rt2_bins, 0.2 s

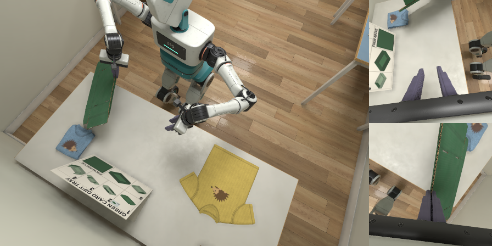R 454 -142 279, 15 -20 -97, 56 -79 25, 2. L 502 276 284, 18 -47 -86, -97 -21 -9, 35. Base. Camera 748 524 1196, -30 -20 -93, -60 80 3

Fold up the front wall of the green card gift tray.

0 134 130 128 130 129 99 255 128 128 128 128 128 128 184 128 128 128
